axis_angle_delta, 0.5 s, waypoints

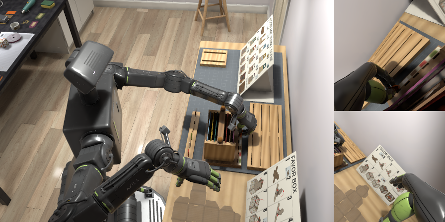R 374 -344 383, 0 0 -100, 100 0 0, 96, tips 15 -12 123, 21 106 124, 4 106 125, -13 107 122, -28 104 102. L 637 77 75, -17 27 -95, -92 29 25, 0, tips 15 -39 125, 24 -55 125, 7 -54 125, -10 -41 61, -22 -40 55. Base. Camera 308 -893 1332, -1 67 -74, 100 -7 -7

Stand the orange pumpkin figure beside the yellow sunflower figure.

right position: 0.0 0.1 0.0; thumb: 0.0 0.0 0.0
left position: 0.0 0.0 -0.6; thumb: 0.1 -0.5 -0.2; index: 0.0 0.2 -0.1; middle: 0.0 0.2 -0.1; ring: 0.0 0.0 0.1; little: 0.0 0.0 0.0
base: 0.0 0.0 0.0
